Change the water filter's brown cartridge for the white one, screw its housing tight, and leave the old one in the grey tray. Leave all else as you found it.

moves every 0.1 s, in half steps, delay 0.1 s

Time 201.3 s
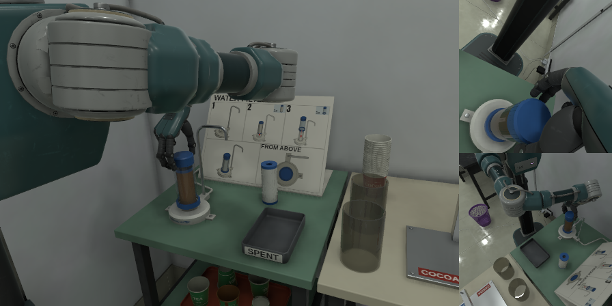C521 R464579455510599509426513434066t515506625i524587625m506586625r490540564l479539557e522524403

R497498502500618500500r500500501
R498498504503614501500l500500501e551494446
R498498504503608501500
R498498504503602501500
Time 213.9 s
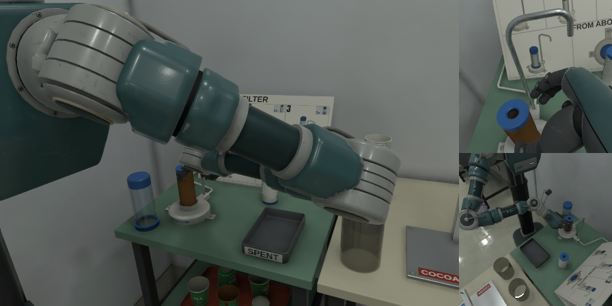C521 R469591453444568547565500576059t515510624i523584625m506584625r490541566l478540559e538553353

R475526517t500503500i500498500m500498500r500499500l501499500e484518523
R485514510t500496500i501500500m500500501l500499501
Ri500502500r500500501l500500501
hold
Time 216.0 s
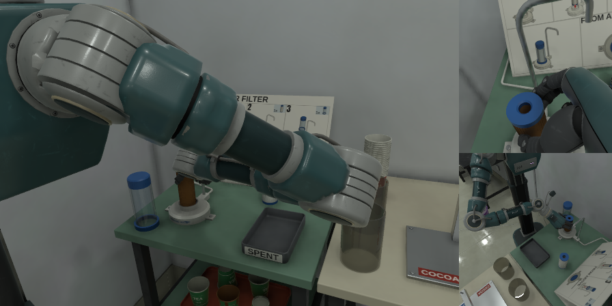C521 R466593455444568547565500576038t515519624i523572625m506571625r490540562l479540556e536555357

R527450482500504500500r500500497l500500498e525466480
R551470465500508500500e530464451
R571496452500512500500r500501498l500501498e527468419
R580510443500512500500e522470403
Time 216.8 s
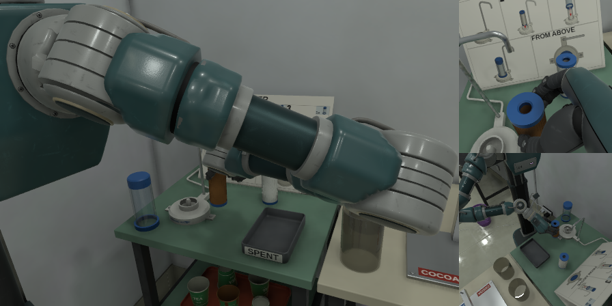C521 R493586438452568555575500566038t515519624i523572625m506571625r490541557l478541552e545540326

R581510445500512500500r500501499
R581510445500512500500
R578512447500512500500
R564508459500510500500
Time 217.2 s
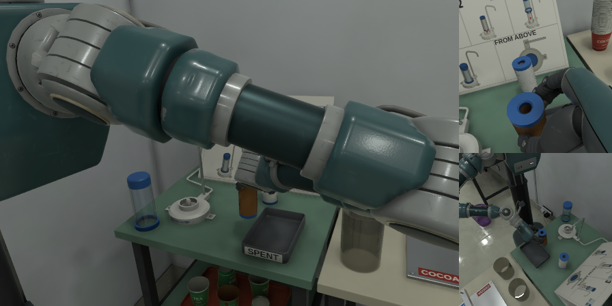C521 R512588426457568559581500559038t515519624i523572625m506571625r490542556l478541551e543531309

R545504470499508498500
R523502484
R507500496
hold
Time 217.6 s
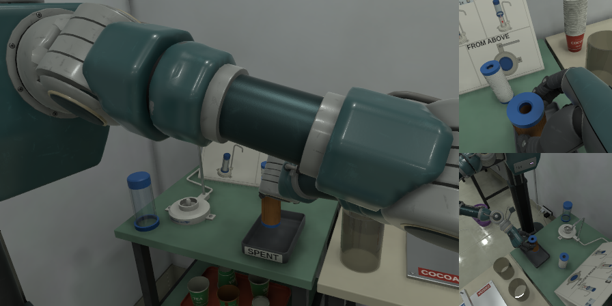C521 R521589421460568561583500555038t515519624i523572625m506571625r490542556l478541551e542528305

hold
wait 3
R496498501
hold
hold
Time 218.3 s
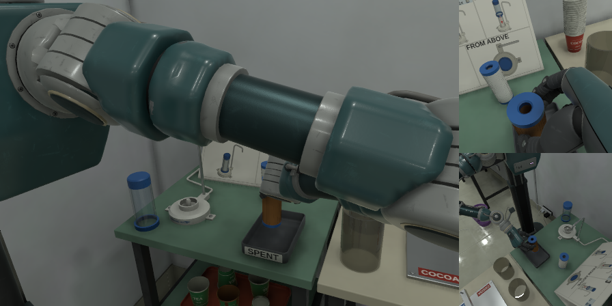C521 R521589421460568561583500555038t515519624i523572625m506571625r490542556l478541551e542528305

hold
R497514499497500499500e503500508
R496530501496500498500
R497536502495500496500
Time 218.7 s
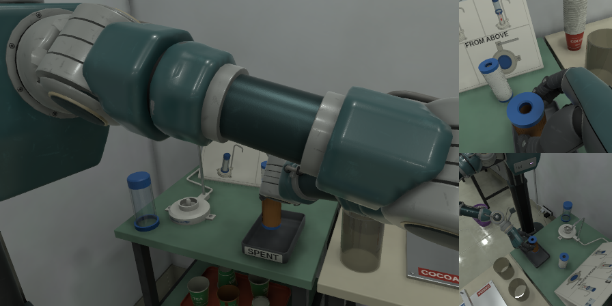C521 R521593421460569560583500555038t515519624i523572625m506571625r490542556l478541551e542529307

R497534499493500497500
R497526499496500498500
R497518499
R497508499
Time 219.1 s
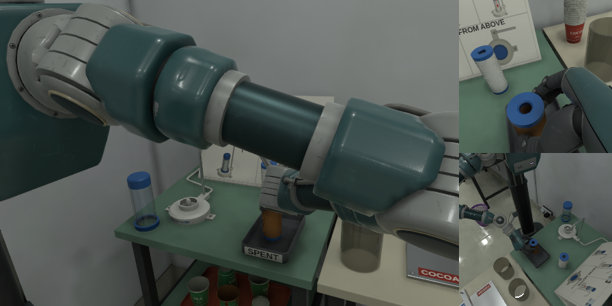C521 R521599421461572558583500555038t515519624i523572625m506571625r490542556l478541551e542532308

R497502499
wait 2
R497500499t501508499i500497500m500495499
Rt499500500i499500500m500499500
R499498498t500499500i500501500m500501500
Rt500499500i500502500m500502500
R499496498t500498500i500502500m500502500
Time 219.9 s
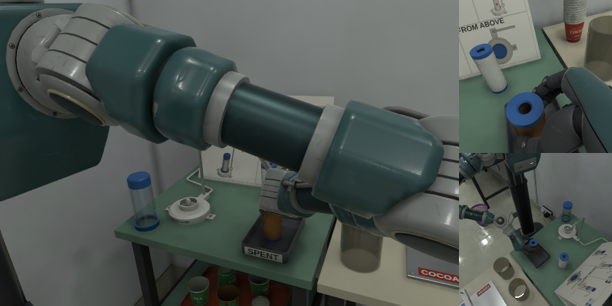C521 R521599421461572558583500555042t516516624i523573625m507573626r490542556l478541551e542532308

R499494496t500498500i500503500m500503500
R505482487t500493500i500509500m500510500r500500503l500499501
R514466478t500488500i500514500m500515500r500499504l501498505
R523446480500498500500i500513500m500513499r500497505l500499504
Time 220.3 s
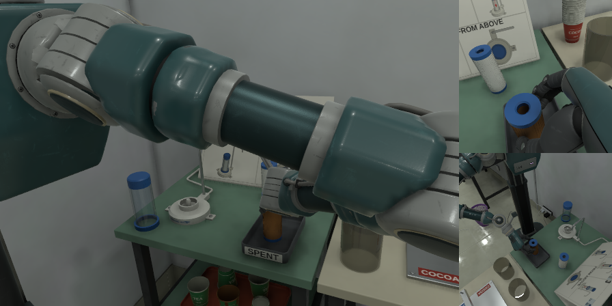C521 R522596419461572558583500555054t515512624i524580625m507580626r490542558l478541552e542528305

R525434495501496502500r500499505
R522434533504492502500r500500504l500500502
R517442568504488502500r500501503
R513470588505484504500r500500502e528504563
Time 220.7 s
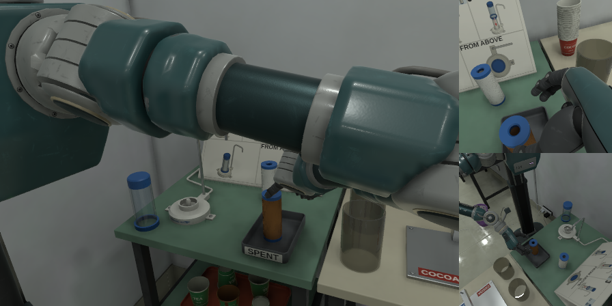C521 R527583422458570558581500559072t515503624i524590625m507590625r490540564l478540556e544522306

R514498592507484503500r500500502l500500502e527514576
R516518591507486503500e523520584
R513530588505486504500
R511536584505486504500l501500501
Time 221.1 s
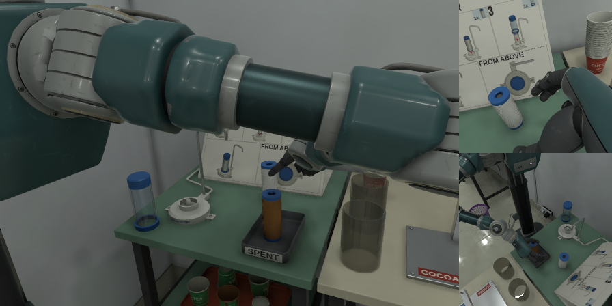C521 R530583442449566555573500568072t515503624i524590625m507590625r490541566l478540559e549526324

R511536580505488504500
R509528567504490502500
R505520547503494501500
R503510522501498502500l500499500
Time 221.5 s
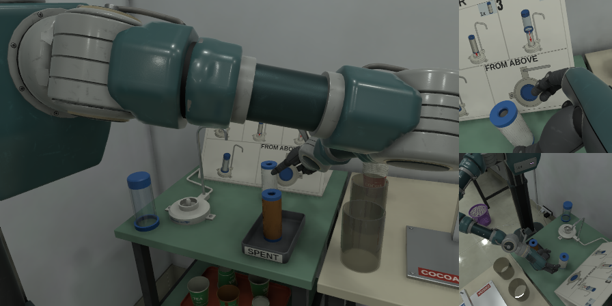C521 R533590458442563552567500575072t515503624i524590625m507590625r490541566l479540559e550527341

R499502506
hold
hold
hold
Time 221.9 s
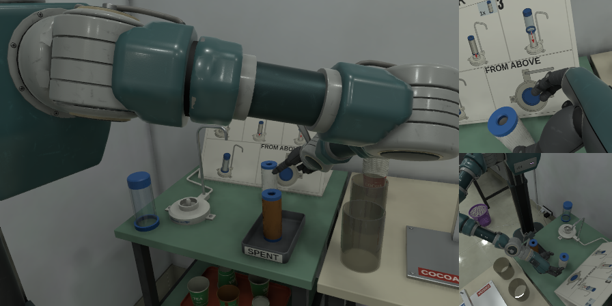C521 R533591459442563552566500575072t515503624i524590625m507590625r490541566l479539559e550527342

hold
R497500499
R496502498
hold
hold
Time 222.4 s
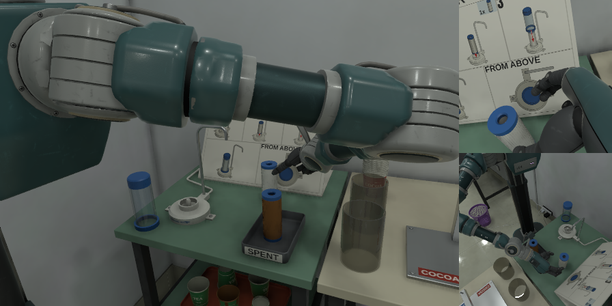C521 R533591459442563552566500575072t515503624i524590625m507590625r490541566l479539559e550527342

hold
R484510508t500503500i500497500m500497500
R471520517t500505500i500495500m500495500
R465528524t500505500i500495500m500495500
R468528524t499505500i500495500m500495500
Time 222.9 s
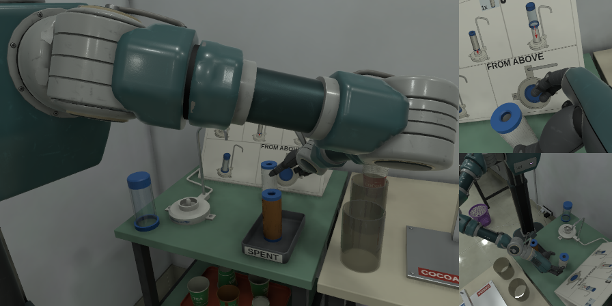C521 R529594462441563552566500575065t516507624i524586625m507587625r490541566l479539559e548533345

R469528521t500503500i500498500m500498500
R473522518t500508500i500496500m500496500r500500498l500501499
R483512511t500501500i500499500m500499500r500499500l500500501
Rl500500501
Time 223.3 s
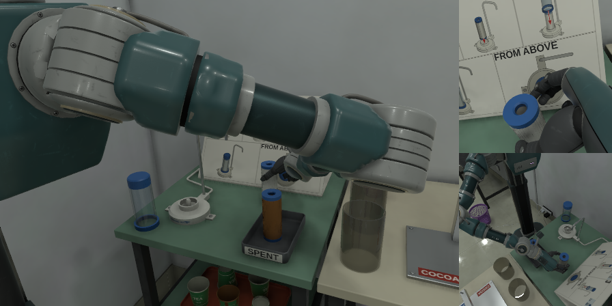C521 R524599466442563551566500575057t515512624i524583625m507583625r490541566l479539559e546539347

Rr500500501
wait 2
R497500499
Rt500505500i500495500m500495500
hold
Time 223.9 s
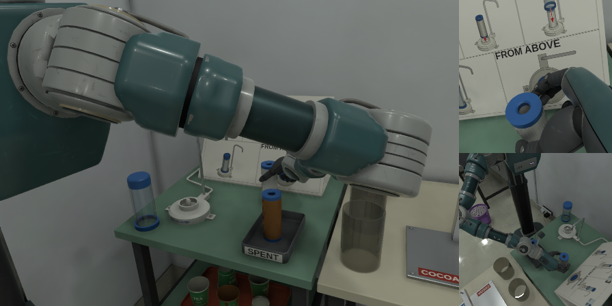C521 R524600467442563552566500575055t515512624i524581625m507581625r490540566l478539560e546540348

Rt500505500i500495500m500495500
Rt500504500i500495500m500495500
Rt500504500i500495500m500495500
Rt500504500i500495500m500495500
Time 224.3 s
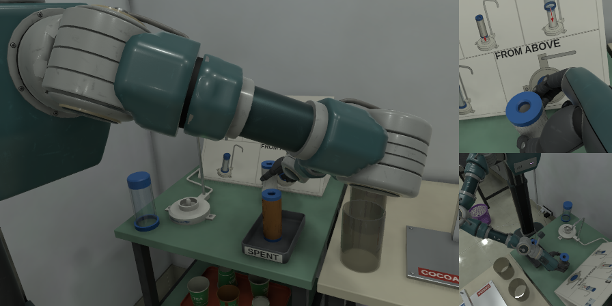C521 R524600466442563552566500575042t515517624i524574625m507574625r490540566l478539560e546540348

Rt500499500i500495500m500495500
Rt500501500i500499500m499500500
Rt500508499i500499499m500499499r500500499l501500499
Rt501515498i500497499m500497499r500500497l501500497
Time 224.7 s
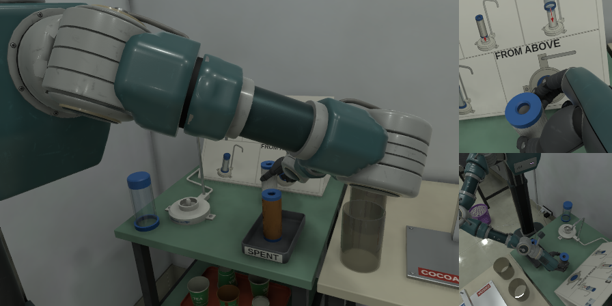C521 R524600467442563552566500575041t515517625i524572625m506573625r490540566l479539560e546540348

Rt501516497i499494499m500494498
Ri499493499m500493498r500500497l501500497
R496486498i499491499m500491498r500500497l501500497
R494464499r500500497
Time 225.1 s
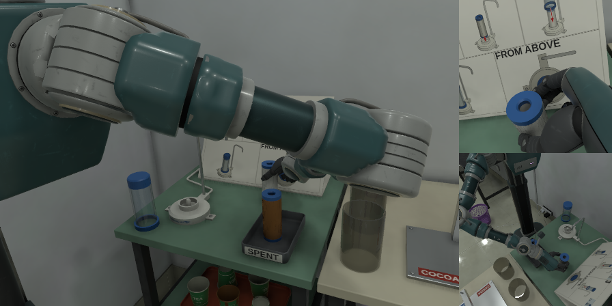C521 R524600466442563552566500575039t515520624i524573625m506573625r490540563l479539556e546540348

R479446490r500500497l500500498
R447444475500498500500t501515497m499493498r500500497l500500498e507484471
R421452462e501502463
R407460455t502515497m500493498r500501498l500501498e494518463
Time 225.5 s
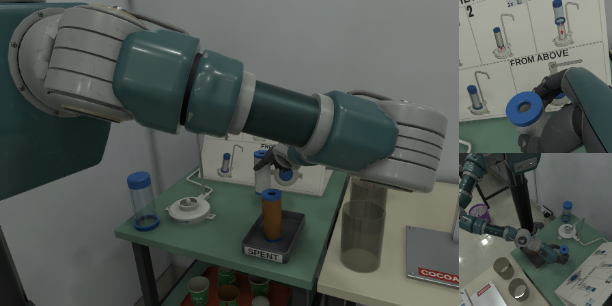C521 R516589463441563551566500575038t515519624i524571626m506572625r491540559l479539553e547537344

R400470459e488528472
R397478468e487532487
R396488481502498499500r499501499l500501499e483540507
R397496490e479546522
